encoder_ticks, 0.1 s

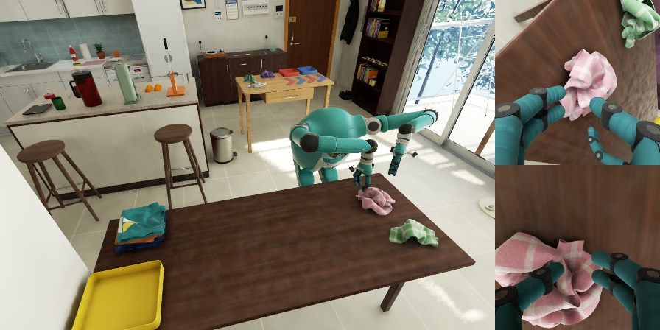R joints 139 47 -89 109 104 -80 -90, 446 -1 69, 8 -1 -100, -100 -1 -8, 30, tips 0 -24 146, 12 23 147, -12 23 147. L joints 61 102 -10 144 -89 56 30, 435 177 122, 47 -44 -76, 56 -52 65, 26, tips 0 22 145, 12 -21 147, -12 -21 147. Torso joints 310. Base. Camera 1352 -748 959, -81 13 -58, 19 98 -5
3633,2580,1032,3292,3230,1143,1024,30,0,-24,146,12,23,147,-12,23,147,2747,3211,1933,3683,1036,2681,2391,26,0,22,145,12,-21,147,-12,-21,147,310,0,0,2048

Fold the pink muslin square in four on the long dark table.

3620,2585,1030,3283,3238,1144,1005,29,0,-24,146,12,22,146,-12,23,147,2565,3358,2088,3682,1076,2568,2430,26,0,22,146,12,-22,146,-12,-21,147,310,0,0,2048
